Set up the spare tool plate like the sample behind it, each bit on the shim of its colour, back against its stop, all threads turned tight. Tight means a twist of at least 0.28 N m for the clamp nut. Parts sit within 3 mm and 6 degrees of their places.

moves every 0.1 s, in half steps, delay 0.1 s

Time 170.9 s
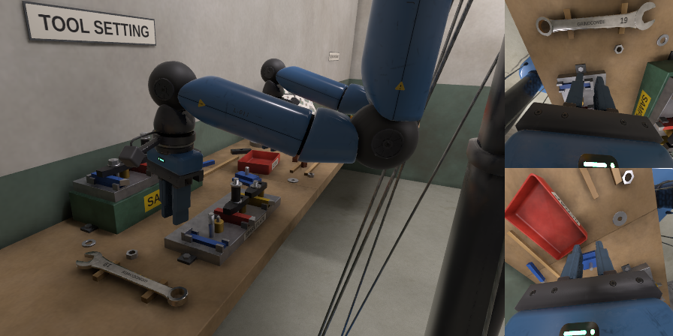C519 R514570499500600500569500428027e586525466 L465570382495600504426493567023e546525365

hold
hold
hold
B501496500
B502488500
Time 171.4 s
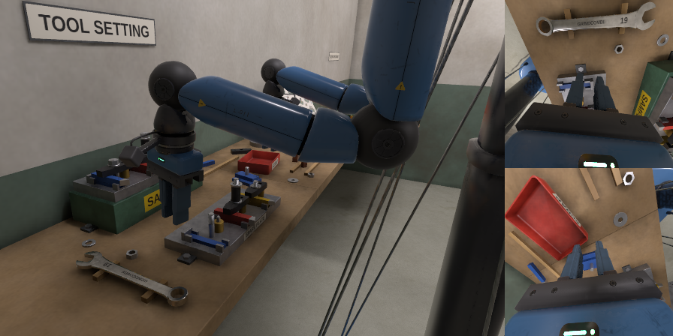C519 R514570499500600500569500428027e586525466 L465570382495600504426493567023e546525365

B503478500
L503498506500502500500 B504469500
R503502508 L503496508 B506462500
B507455500
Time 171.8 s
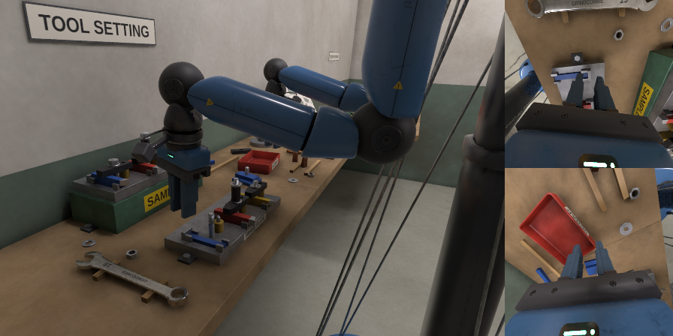C519 R517570509500600501569500428027e588525474 L468570391495600505426493567023e549525373

B507449500
B508444500
B509441500
B509439500
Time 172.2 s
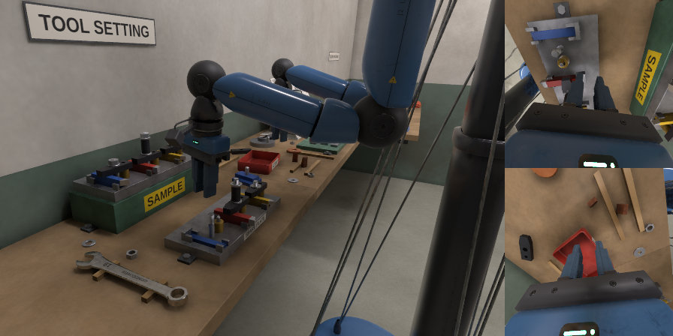C519 R525570532500600500569500428027e595525495 L476570414495600505426493567023e555525395

B509436500
B510435500
B510436501
B509439500
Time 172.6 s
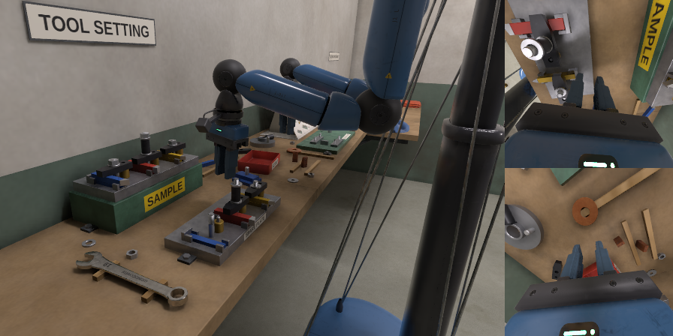C519 R534570559500600500569500428027e604525522 L485570442495600505426493567023e564525422

B508442500
B508446500
B507452500
B506458500
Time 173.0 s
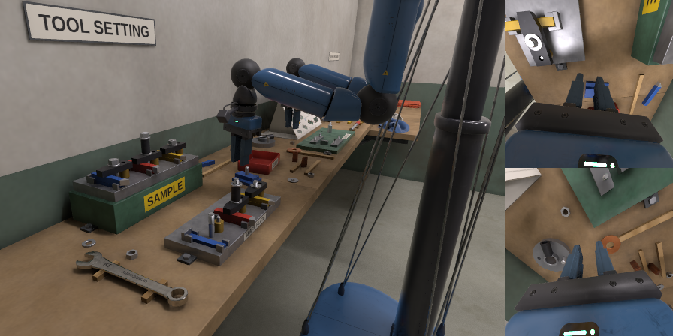C519 R541570583500600500569500428027e612525547 L493570466495600504426493567023e572525447

B505465500
B504472500
B503481500
B502490500
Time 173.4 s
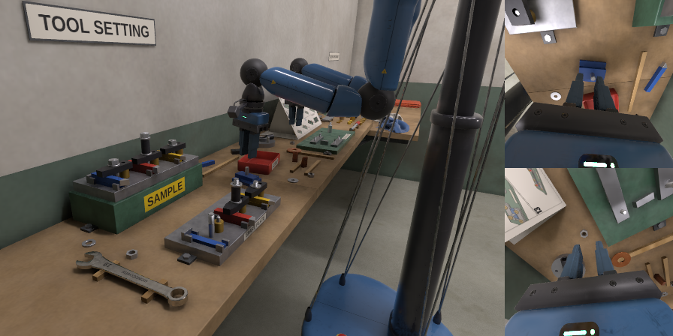C519 R546570598500600500569500428027e617525563 L497570480495600504426493567023e577525462

hold
hold
hold
hold
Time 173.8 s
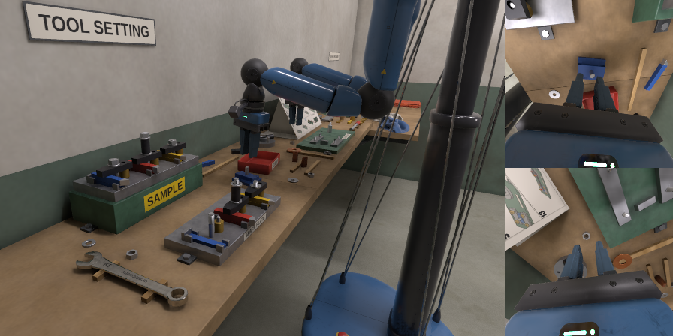C519 R546570598500600500569500428027e618525565 L497570481495600505426493567023e578525465

hold
hold
R501512501 L489500511 B500500500
R501524499 L473502521
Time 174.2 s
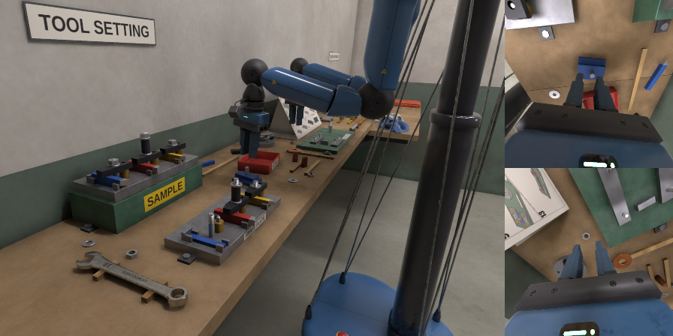C519 R546570599500600500569500428027e618525565 L497570482495600505426493567023e578525464

R501536499 L447504541
R500542500 L426506559
R500536500 L409506573
R500524503 L401506581
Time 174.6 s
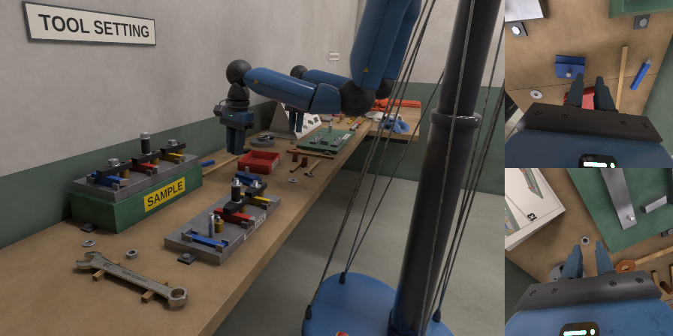C519 R546578598500600500569500428027e618525565 L484571492495600505426493567023e566524467

R501512501 L402510583
L409516576
L428524560
L449530542
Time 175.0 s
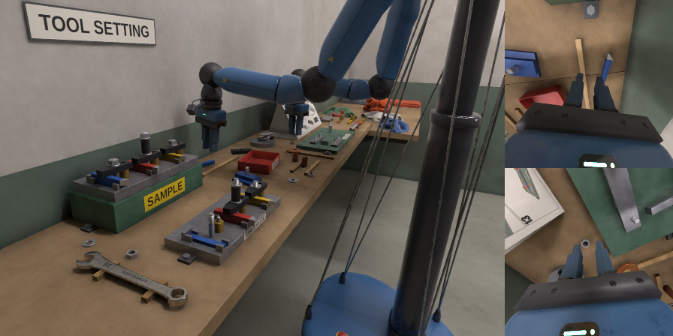C519 R546581599500600500569500428027e619525564 L464574509496600504426494567023e544517477

L473530521
L491524506
L500514500
hold
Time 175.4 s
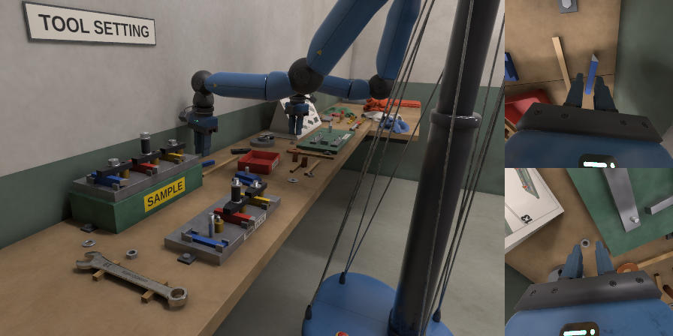C519 R546581598500600500569500428027e619525564 L459580513495600504426494567023e535512481

hold
hold
hold
L496512501
L491526503
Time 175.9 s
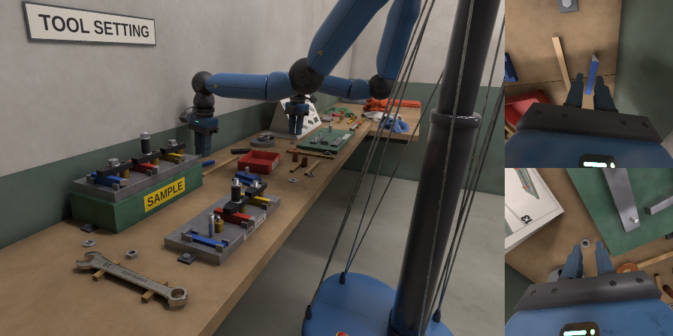C519 R546581598500600500569500428027e619525564 L459581513495600505426493567023e536513481

L490534504
L490534504
L494528503
L499520501
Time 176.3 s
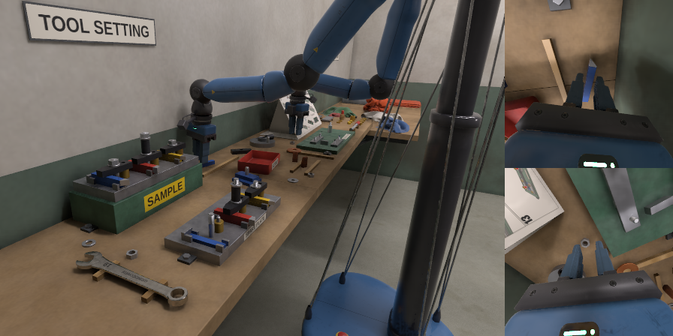C519 R546581598500600500569500428027e619525564 L457587514495600505426493567023e532510483

R500500500 L500510500
hold
hold
L500500500500500500486
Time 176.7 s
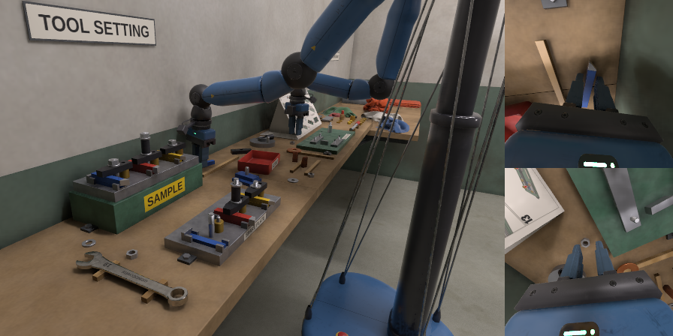C519 R546581598500600500569500428027e619525565 L456590514495600505426493567023e531509483

L500500500
hold
hold
hold
hold
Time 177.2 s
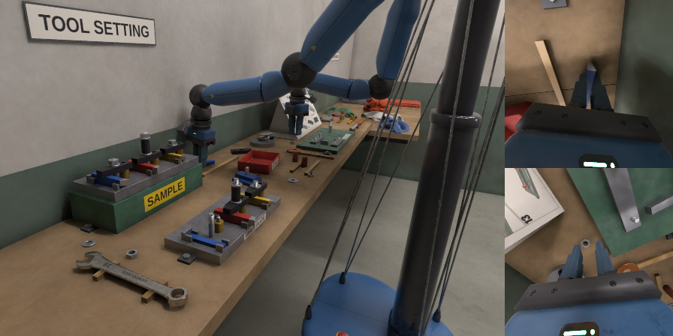C519 R546581598500600500569500428027e619525565 L456590514495600505426493567014e531509483

hold
L500498500500500500494
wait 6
R496512501 L500484500
R491526503 L501470499
R490538504 L506464492500496500500
